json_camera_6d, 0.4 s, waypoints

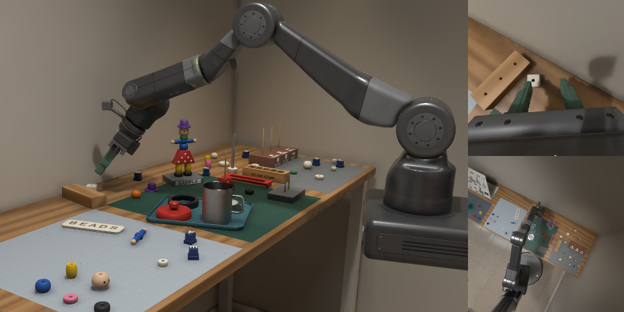R -356 30 1519, -62 77 13, -8 -24 97, 46. Base. Camera 458, 4 -97 -23
{"arm": {"position": [-0.356, 0.030, 1.519], "rotation": [-0.778, -0.592, -0.213, -0.084, -0.237, 0.968], "gripper": 0.046}, "base": [0.000, 0.000, 0.000]}

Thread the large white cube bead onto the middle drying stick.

{"arm": {"position": [-0.362, 0.034, 1.495], "rotation": [-0.728, -0.602, -0.328, -0.234, -0.232, 0.944], "gripper": 0.046}, "base": [0.000, 0.000, 0.000]}
